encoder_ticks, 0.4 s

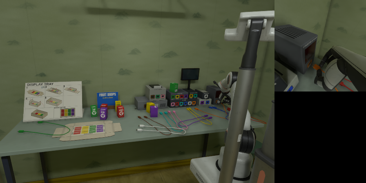R joints 31 37 75 -40 37 70, 743 -445 844, 38 6 -92, 14 -99 -1, 3, tips 26 48 154, 26 80 157, 10 64 89, -14 62 79, -31 60 72. Torso joints 344. Base. Camera -563 670 1391, 94 -21 -27, -21 -98 1
2403,2465,2904,1597,2469,2842,3,26,48,154,26,80,157,10,64,89,-14,62,79,-31,60,72,344,0,0,2048

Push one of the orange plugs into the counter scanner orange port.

2398,2486,2870,1606,2480,2822,0,28,61,148,28,68,150,10,65,87,-15,63,77,-31,60,71,344,0,0,2048
